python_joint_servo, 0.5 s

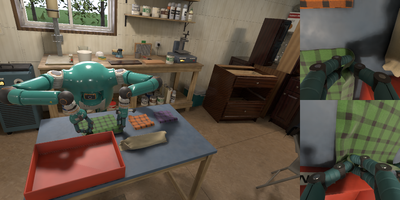R joints 111 66 -65 107 102 -74 -46, 516 -73 57, 5 37 -93, -39 86 33, 0, tips 0 -4 142, 12 8 145, -12 8 145. L joints 118 65 -73 106 -83 85 69, 521 122 43, 6 -10 -99, 100 2 6, 0, tips 0 3 143, 12 -4 144, -12 -6 145. Torso joints 322. Base. Camera 1330 -113 689, -79 40 -46, 40 91 11
right.servo_j([1.943, 1.153, -1.139, 1.871, 1.773, -1.295, -0.799])
right.gripper.move(0.000)
right.move_thumb(0.000, -0.004, 0.142)
right.move_index(0.012, 0.008, 0.145)
right.move_middle(-0.012, 0.008, 0.145)
left.servo_j([2.054, 1.139, -1.276, 1.858, -1.451, 1.475, 1.202])
left.gripper.move(0.000)
left.move_thumb(0.000, 0.003, 0.143)
left.move_index(0.012, -0.004, 0.144)
left.move_middle(-0.012, -0.006, 0.145)
torso.move(0.322)
base.move(0.000, 0.000, 0.000)

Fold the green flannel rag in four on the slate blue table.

right.servo_j([1.944, 1.150, -1.143, 1.875, 1.759, -1.293, -0.795])
right.move_thumb(0.000, 0.011, 0.134)
right.move_index(0.012, -0.007, 0.138)
right.move_middle(-0.012, -0.005, 0.139)
left.servo_j([2.050, 1.137, -1.278, 1.858, -1.458, 1.471, 1.202])
left.move_thumb(0.000, -0.012, 0.133)
left.move_index(0.012, 0.006, 0.139)
left.move_middle(-0.012, 0.008, 0.138)
